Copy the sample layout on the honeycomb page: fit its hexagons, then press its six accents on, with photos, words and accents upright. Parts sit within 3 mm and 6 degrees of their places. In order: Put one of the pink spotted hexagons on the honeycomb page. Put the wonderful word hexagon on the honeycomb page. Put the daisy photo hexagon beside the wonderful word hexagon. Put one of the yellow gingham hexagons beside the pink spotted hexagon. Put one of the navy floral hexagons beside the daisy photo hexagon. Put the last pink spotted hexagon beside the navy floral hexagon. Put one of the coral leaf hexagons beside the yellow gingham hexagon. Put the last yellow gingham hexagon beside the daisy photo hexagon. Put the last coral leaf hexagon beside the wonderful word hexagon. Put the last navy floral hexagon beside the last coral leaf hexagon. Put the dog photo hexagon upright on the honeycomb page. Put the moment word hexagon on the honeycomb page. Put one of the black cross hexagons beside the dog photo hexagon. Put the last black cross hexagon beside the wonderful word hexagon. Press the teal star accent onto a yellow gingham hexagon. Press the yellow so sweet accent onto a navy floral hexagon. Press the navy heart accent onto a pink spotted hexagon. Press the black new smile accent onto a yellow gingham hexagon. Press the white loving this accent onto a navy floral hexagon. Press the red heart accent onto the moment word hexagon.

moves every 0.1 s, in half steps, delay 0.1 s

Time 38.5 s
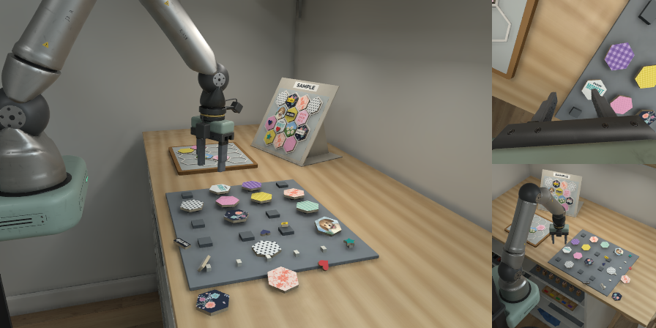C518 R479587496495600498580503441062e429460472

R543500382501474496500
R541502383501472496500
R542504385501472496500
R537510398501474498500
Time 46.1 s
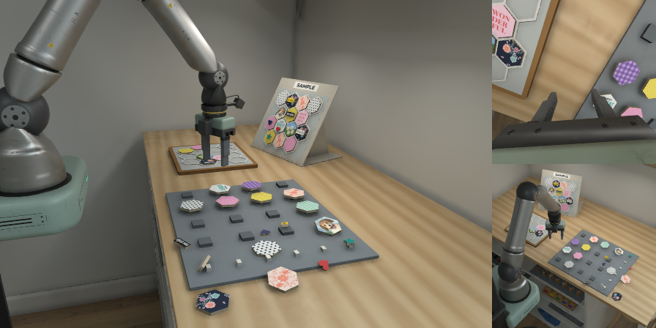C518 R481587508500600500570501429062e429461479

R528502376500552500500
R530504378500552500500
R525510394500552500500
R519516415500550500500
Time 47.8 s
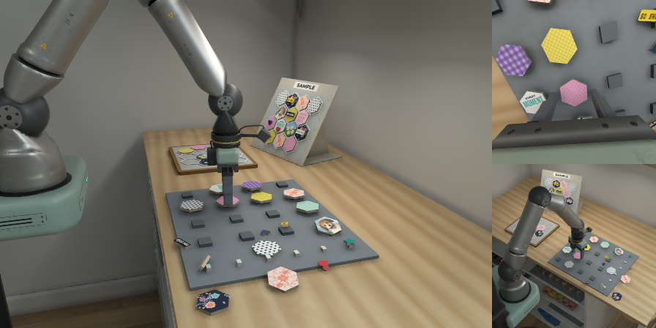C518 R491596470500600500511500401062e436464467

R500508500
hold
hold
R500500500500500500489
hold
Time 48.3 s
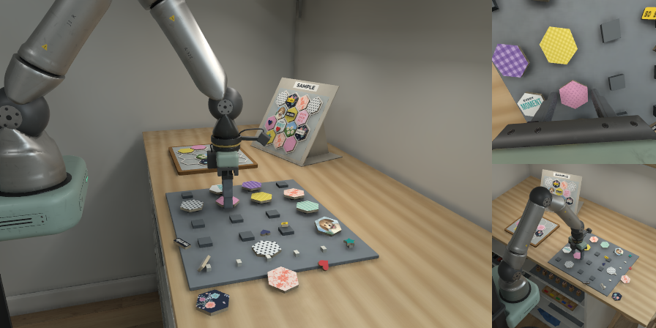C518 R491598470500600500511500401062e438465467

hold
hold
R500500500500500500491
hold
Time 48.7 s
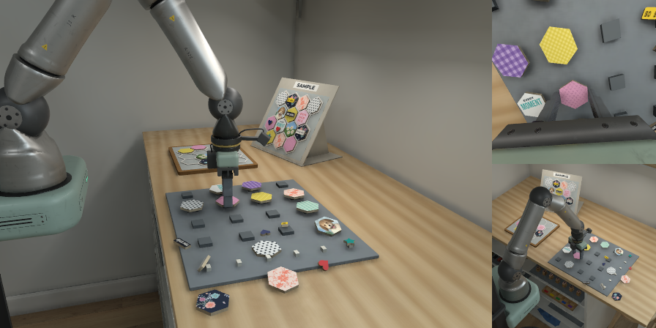C518 R491598470500600500511500401051e438465467

hold
hold
R499484502
R496466509500500500504
R484454539500498500500
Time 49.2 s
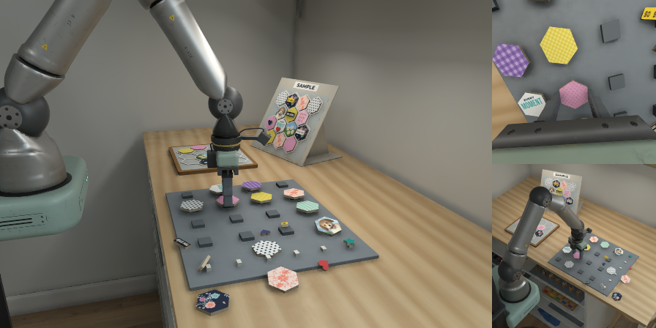C518 R491596470500600500511500401049e437465467

R473456573500496500500
R461470596499496502500
R457486608499494502500
R455496611500492500500
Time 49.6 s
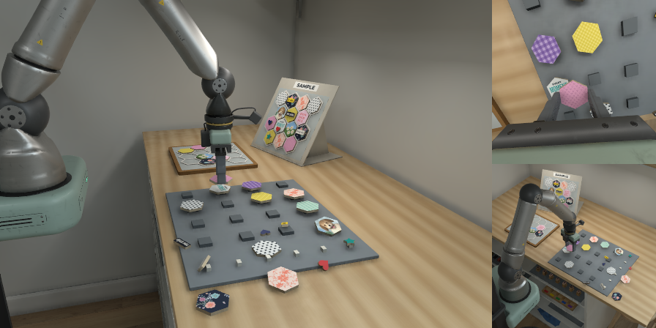C518 R485588484500600500513500401049e428459473

R454500613500492500500
R456500616500494500500
R456500616502494501500
R454500613502492501500
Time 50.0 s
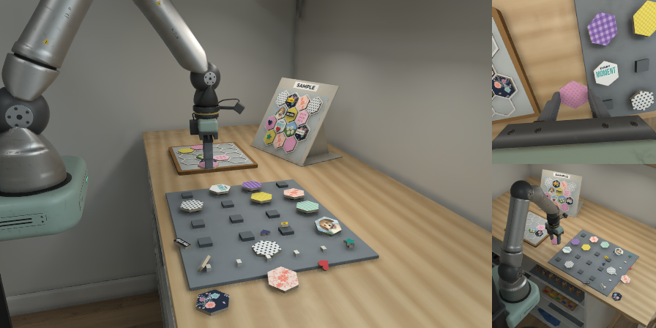C518 R475587510500600499518499402049e422459483

R454500613500492500500
R456504614500492500500
R457512608502494501500
R463522591502494501500
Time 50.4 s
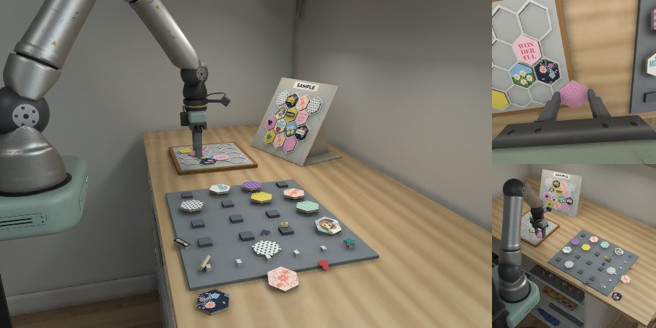C518 R464587535500600499524499403049e419462495

R472532569500494500500
R484534539501494498500
R494530515
R499516502
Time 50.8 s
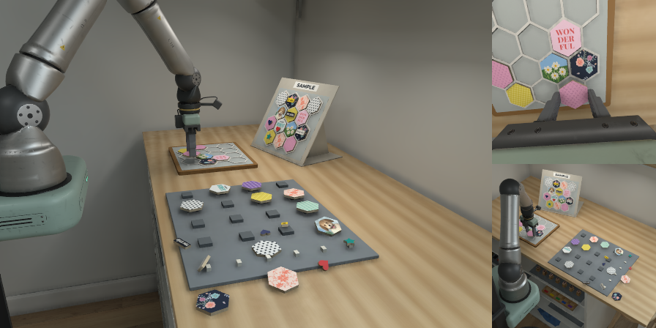C518 R458594551500600499528499404049e419467505

hold
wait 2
R500500500
R500504500
R500510500
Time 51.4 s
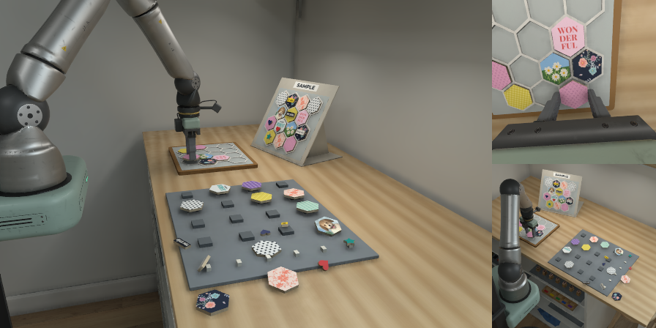C518 R458596551500600500529500404049e420468506

R500512500
R498510499
R498508499
R500506500
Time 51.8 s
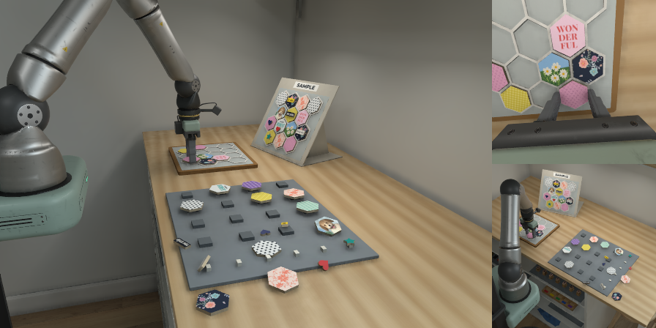C518 R458598551500600500529500404049e421469507

R500504500
hold
hold
R500502500500500500510
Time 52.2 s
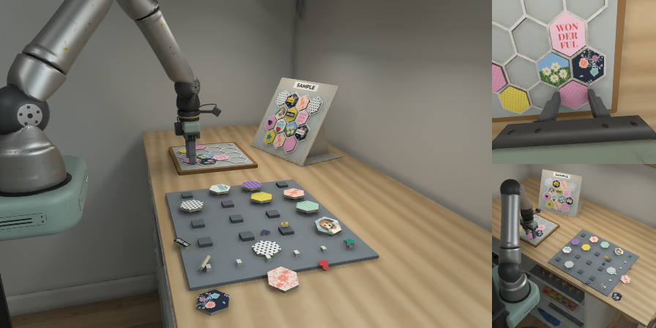C518 R458599551500600500529500404049e421469507

R500502500500500500507
hold
hold
hold
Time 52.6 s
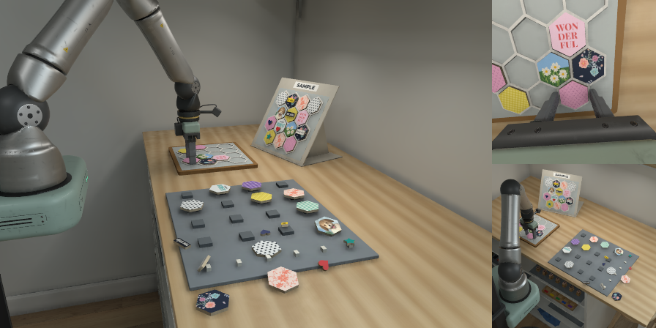C518 R458599551500600500529500404056e421470507

hold
R503482499
R507464494
R528452474500508500500
R551450454499516502506
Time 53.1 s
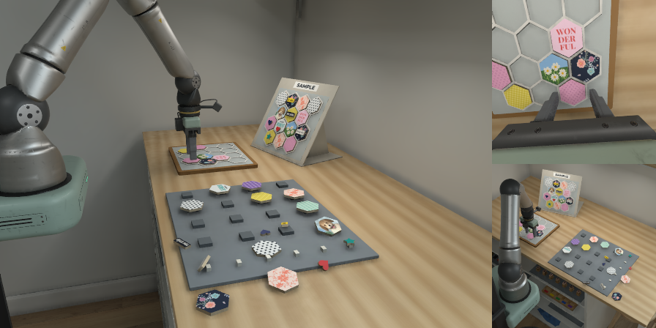C518 R459594550500600500528500404056e420468505

R572464434499522502500
R583484421500528500500
R587494417500528500500
R587498417500528500500
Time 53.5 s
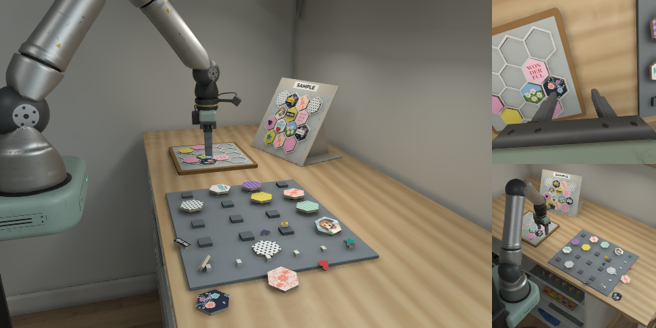C518 R476587535500600500510500400062e423465497

R589500417500528500500
R589502417500530500500
R587500417500530500500
R589500417499528497500
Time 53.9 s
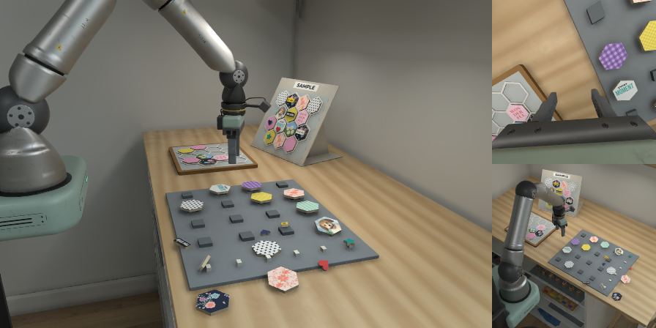C518 R496587516499600500487500401062e432467490

R589500417499528497500
R587502417500528500500
R587502417500528500500
R586504420500528500500
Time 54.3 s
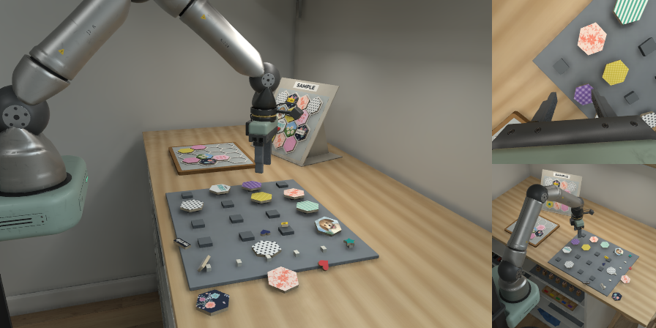C518 R516587497500600500466500406062e443473484

R573510432500528500500
R558516446501528498500
R538520466499520497500
R517522483500512500500
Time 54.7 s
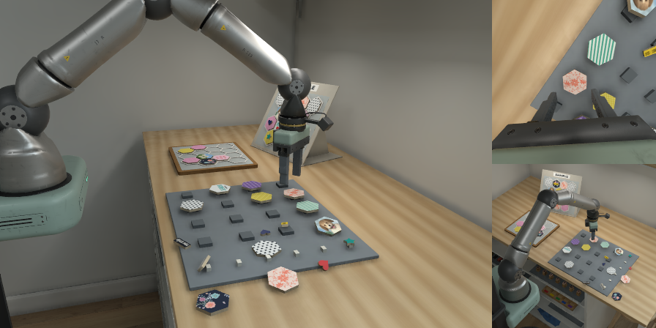C518 R531590483500600500447500415062e453482479

R506514496500506500500
hold
hold
hold
hold
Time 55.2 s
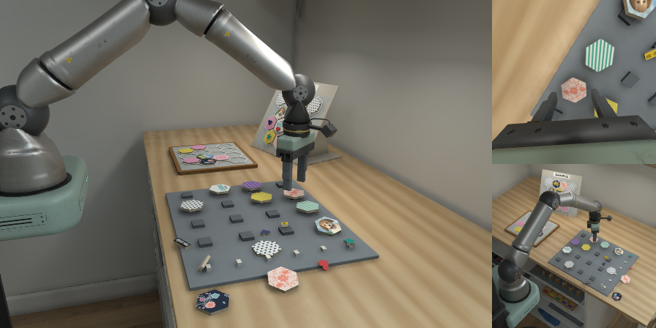C518 R532592482500600500443500418062e455485479

R500512500
R500522500
R500522500
R500518500
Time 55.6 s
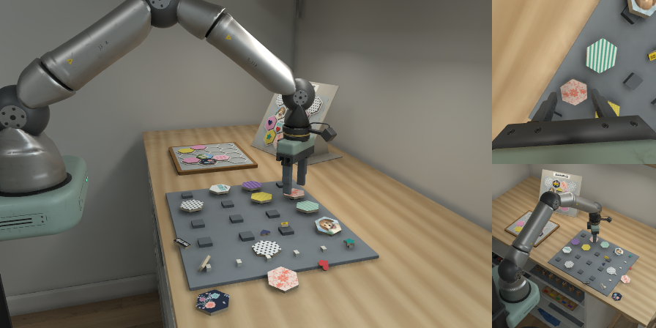C518 R532595482500600500443500418062e456486479

R500514500
R500508500
hold
R500502500500500500489
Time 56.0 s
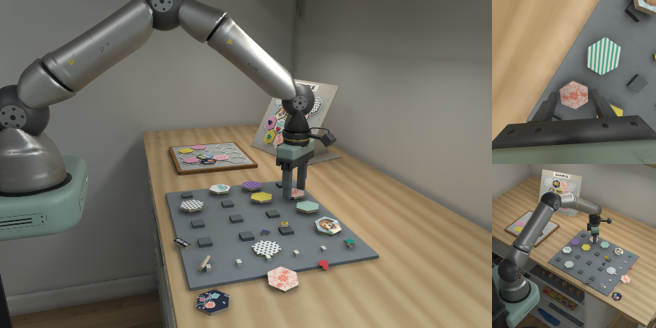C518 R532598482500600500443500417062e457488479

hold
hold
hold
R500498500500500500491
hold
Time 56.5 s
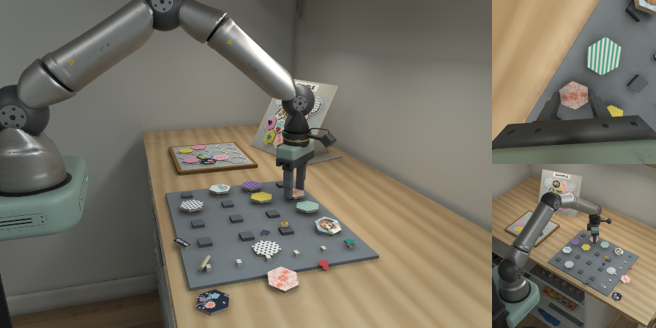C518 R532598482500600500443500417051e457488479

hold
hold
R499484502
R493466508500500500504
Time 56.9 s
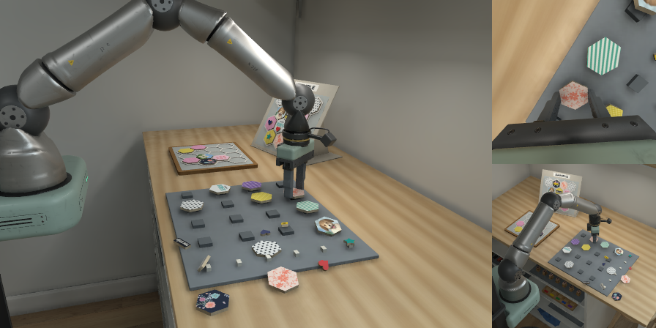C518 R532597482500600500443500418049e457488479

R471456529500502500500
R448456555
R432468574500502500500
R421486583500504500500
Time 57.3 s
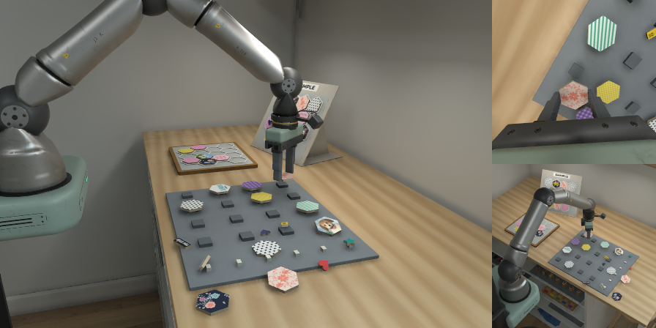C518 R522588493500600500442500418049e447478484

R417496588500504500500
R417498589499504502500
R417500588499504502500
R417500588500504500500
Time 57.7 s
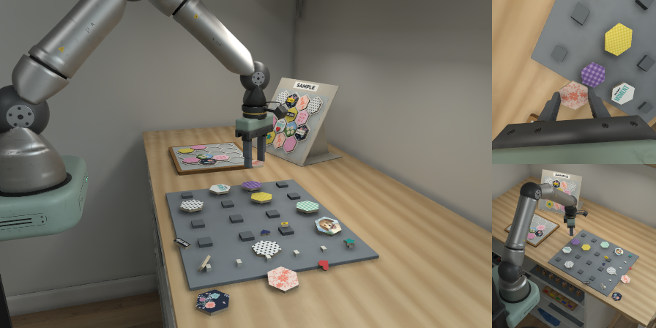C518 R505587510500600500440500420049e438472491

R417500589500504500500
R417500589500504500500
R417500588501504503500
R417500588502504501500
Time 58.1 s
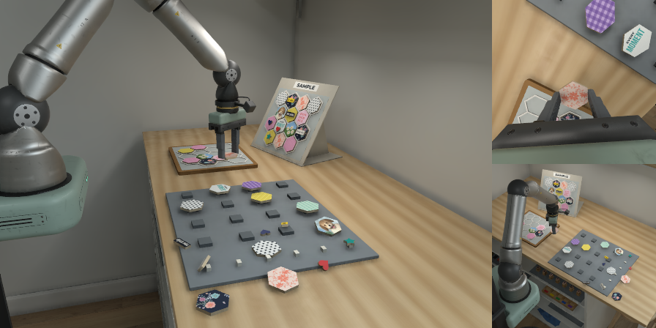C518 R486587530500600500437500422049e427468500

R417500589500504500500
R417500589500504500500
R420504586500504500500
R421512583500504500500
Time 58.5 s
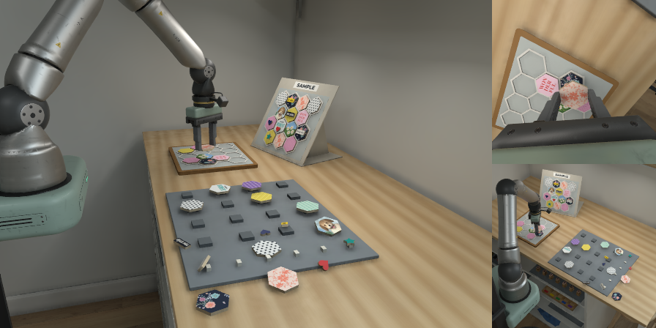C518 R468587550500600500435500424049e416467507

R433524570502504501500
R451532553502504501500
R473534530
R490530513500502500500
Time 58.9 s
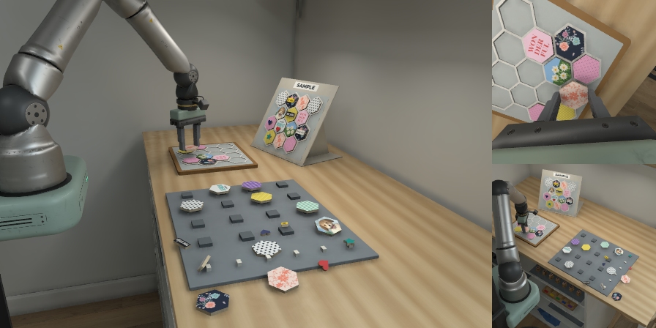C518 R454594564500600500433500426049e410471517

R499516504
R500504500
hold
hold
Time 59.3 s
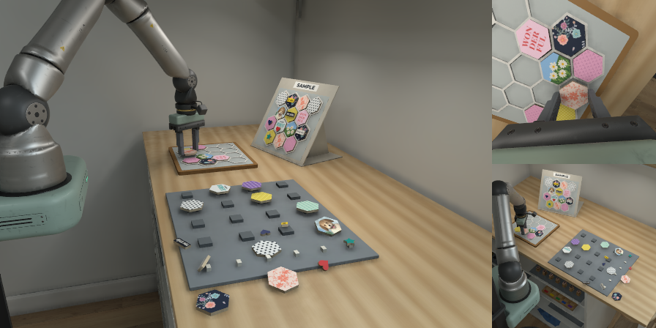C518 R454596565500600500432500427049e410473518

R500506500
R500512500
R500512500
R500510500
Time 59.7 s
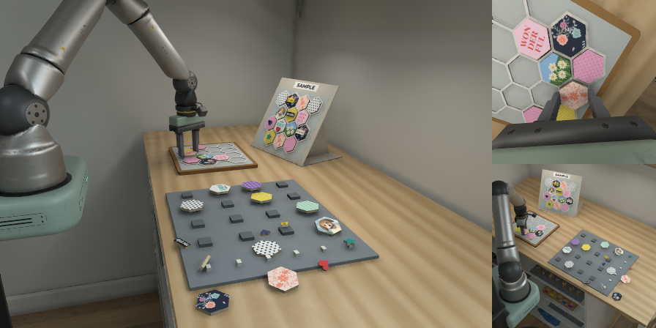C518 R454598565500600500432500427049e411473519

R501508498
R500504500
hold
hold
hold
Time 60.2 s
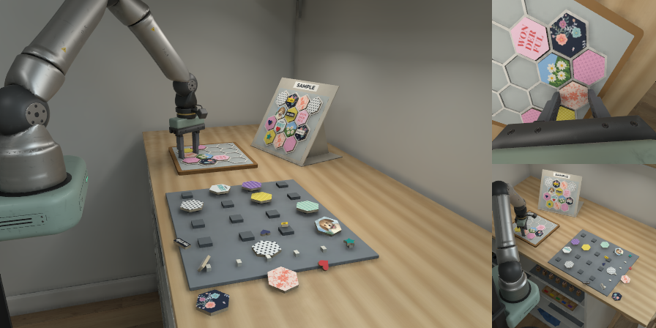C518 R454599565500600500432500427049e411474519

R500500500500500500510
R500500500500500500507
hold
hold
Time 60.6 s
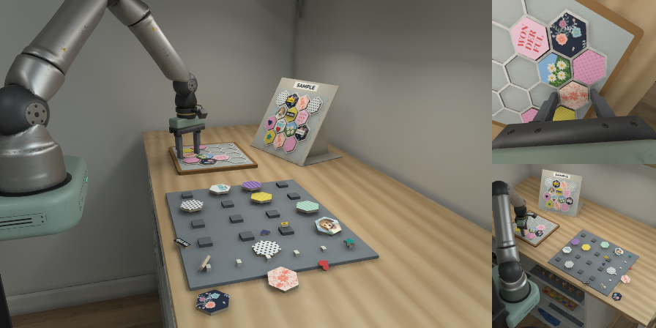C518 R454599565500600500432500427056e411474519

hold
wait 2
R501486498
R502468494500498500500
R515454474500482500500
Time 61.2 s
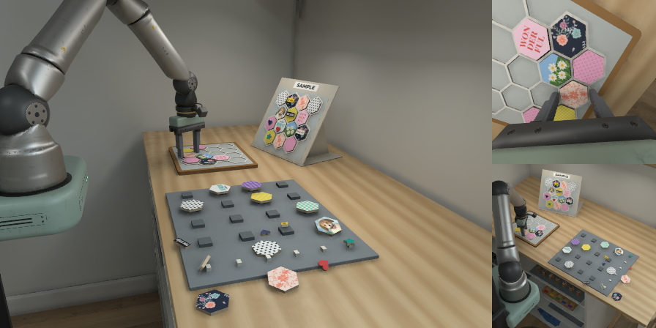C518 R454597564500600500432500427056e411473519

R533450451500464500506
R549462427500450500500
R557480413500442500500
R561492406499438502500
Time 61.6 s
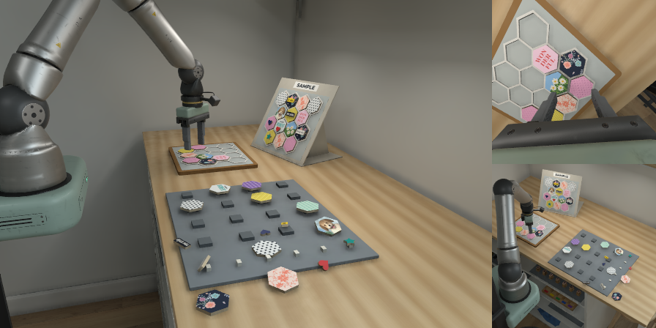C518 R462588552500600500458501409062e413466509

R562498404497436501500
R560500404498436499500
R560500404500436500500
R562500404500436500500
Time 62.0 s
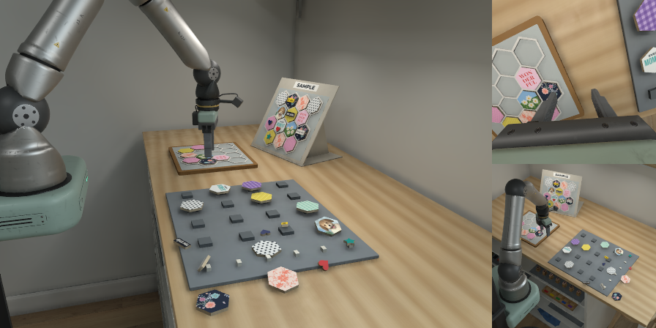C518 R476587530500600500506500400062e423464496

R561500406500436500500
R561500406500436500500
R562500404500438500500
R562500404500438500500
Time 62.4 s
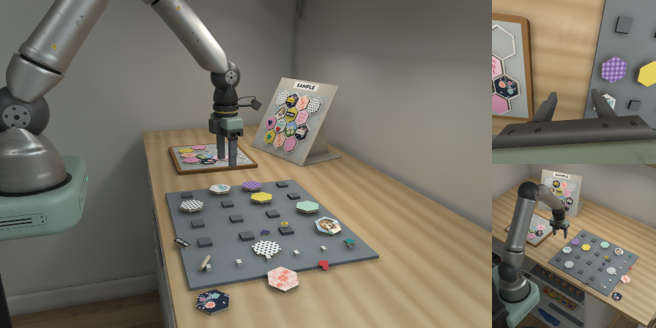C518 R490587509500600500552500415062e432464482

R560500405500436500500
R559504407498436499500
R557506411498436499500
R550510423500436500500
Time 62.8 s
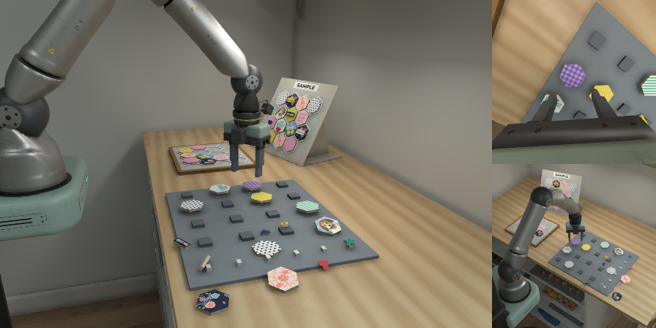C518 R504587488500600500586500450062e440467468

R540516438500440500500
R523520464501456498500
R510520485501472498500
R504514495500486500500
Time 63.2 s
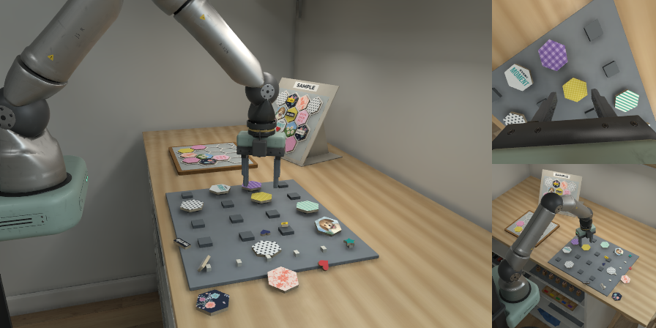C518 R511591476500600500599500487062e446472458

R503504499
hold
hold
R500512500
R498522499
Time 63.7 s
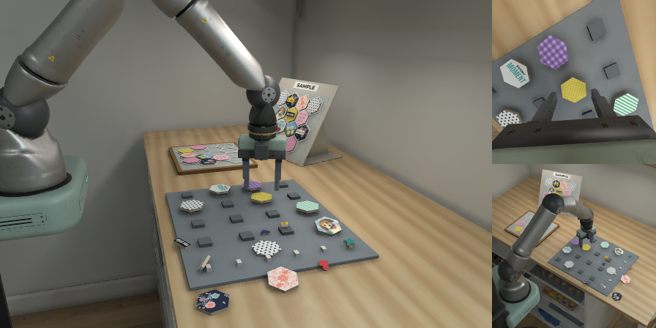C518 R511592476500600500600500491062e447473457

R498522499
R500518500
R502512501
R500508500
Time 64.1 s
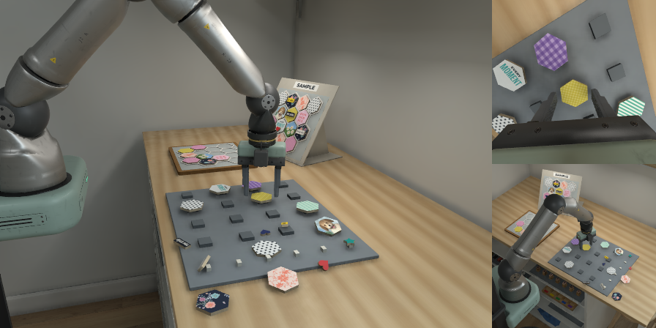C518 R511597476500600500600500491062e449475457

hold
hold
R500500500500500500489
hold
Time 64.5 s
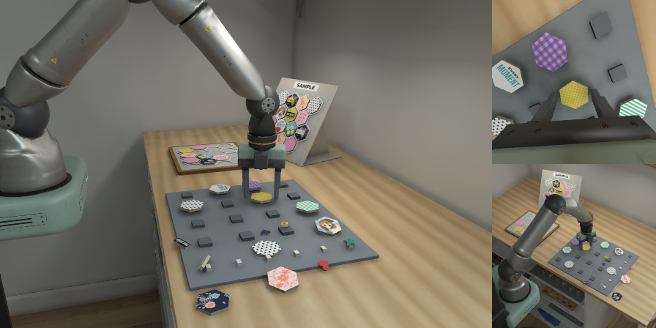C518 R511598476500600500600500491062e450475457

hold
hold
R500500500500500500491
hold
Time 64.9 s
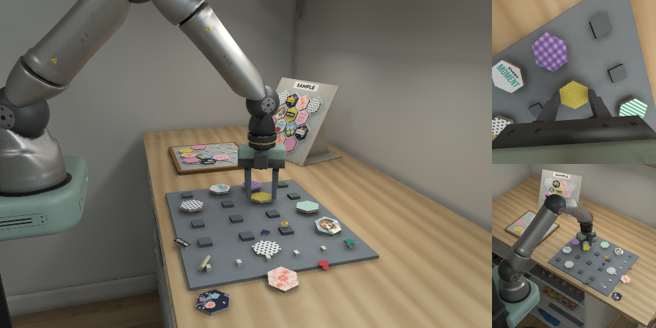C518 R511598476500600500600500491051e450475457

hold
hold
R499482502
R496464509500500500504
R486456540
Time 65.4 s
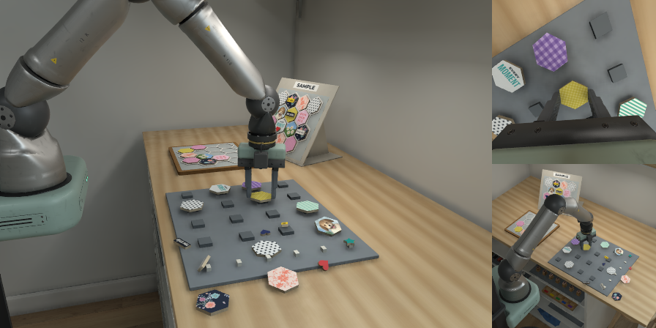C518 R511596476500600500600500491049e449474457

R475456574500502500500
R467470599498504499500
R460486609500504500500
R460496615500504500500
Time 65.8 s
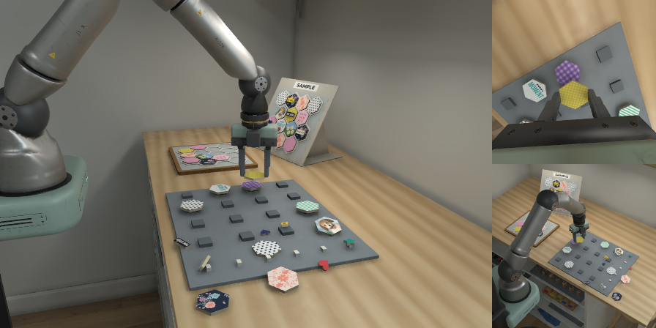C518 R506588491501600500599499489049e443469464

R459498617500504500500
R458500615501504503500
R458500615502504501500
R460500615500504500500
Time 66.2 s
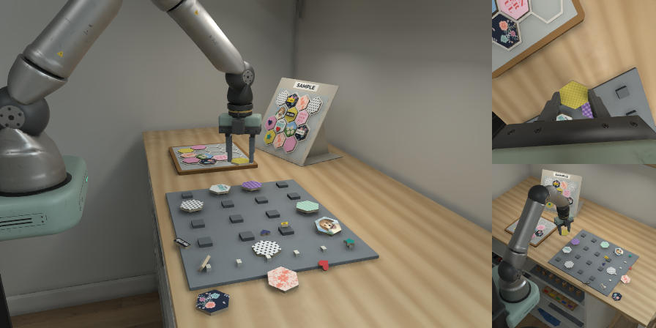C518 R497587516500600500599500486049e440469477

R460500615500504500500
R460500615500504500500
R457502617500504500500
R460506615502504501500
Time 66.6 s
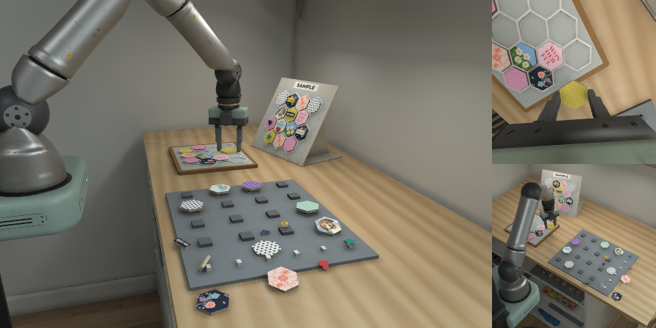C518 R487587542500600500598500483049e438472491

R463510608503504499500
R467522592501504498500
R474534571500504500500
R486536540
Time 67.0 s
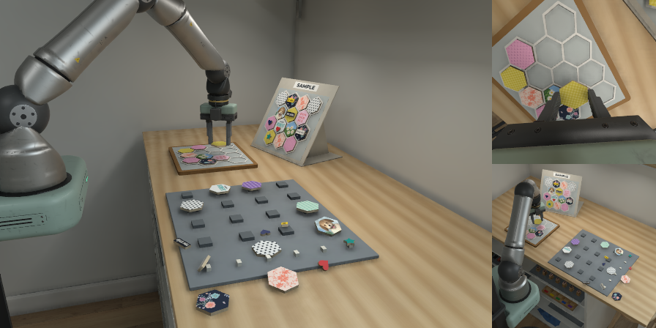C518 R479590566500600500598500480049e436479505

R497528514502502501500
R499516502
hold
hold
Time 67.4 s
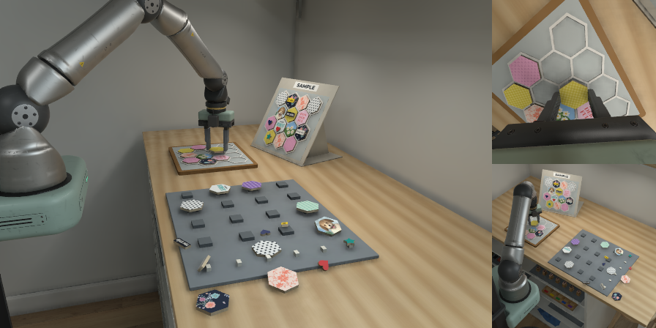C518 R477596572500600500598501478049e437484510

hold
R500506500
R500510500
R500512500
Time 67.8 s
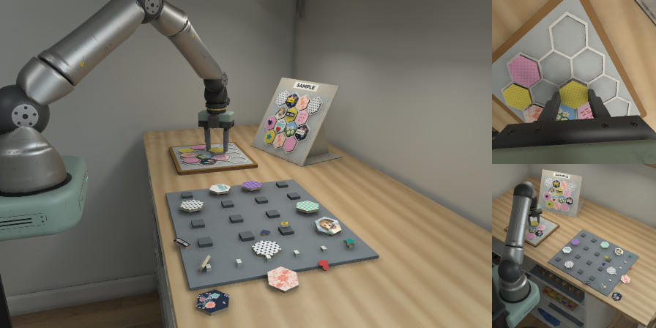C518 R477597571500600500598501478049e438484510

R500510500
R500508500
hold
R500502500
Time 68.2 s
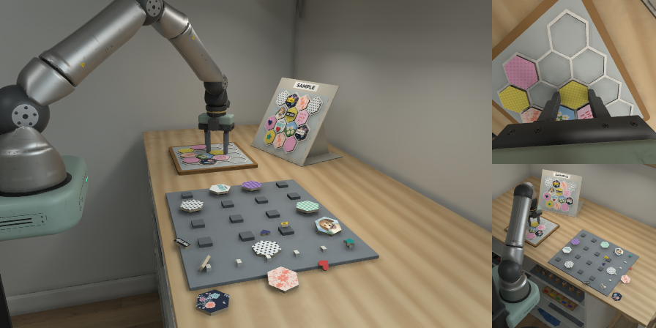C518 R477599571500600500598500478049e438485511

hold
hold
R500500500498500499510
R500500500498500499507
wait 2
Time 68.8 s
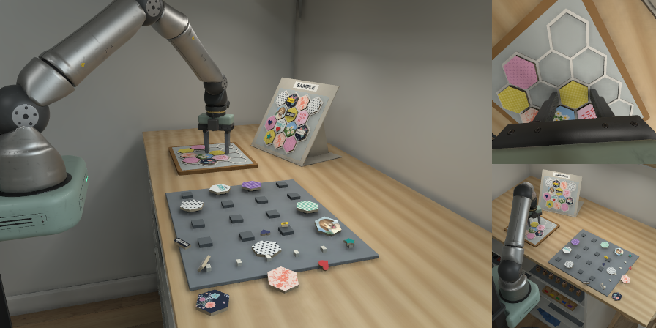C518 R477599571500600500598500478056e438485511

hold
hold
R501482498
R501464492
R509452463502504501500
